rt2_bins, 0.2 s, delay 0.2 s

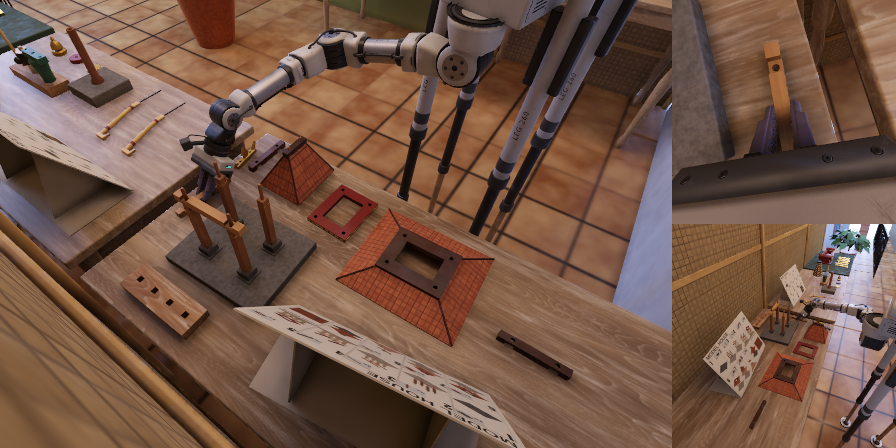R 826 -343 16, 59 8 -80, 14 -99 0, 17. Base. Camera 1051 418 776, -43 -45 -78, -73 69 0

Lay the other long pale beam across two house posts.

0 127 132 150 128 128 122 255 128 128 128
